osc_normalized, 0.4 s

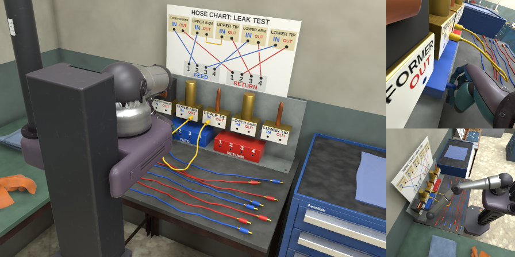R 653 199 28, 39 -4 -92, -9 -100 0, 2, tips 15 35 105, 20 59 108, 7 45 63, -10 43 56, -22 42 50. Base. Camera -553 -469 802, 80 36 -47, 44 -90 5

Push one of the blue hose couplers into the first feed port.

[-0.020, -0.005, 0.007, 0.001, -0.001, 0.034, 0.73, -0.020, -0.138, 0.047, -0.030, 0.140, 0.043, 0.000, -0.002, 0.021, 0.001, -0.008, 0.013, 0.000, 0.000, 0.000, 0.003, 0.000, -0.001]
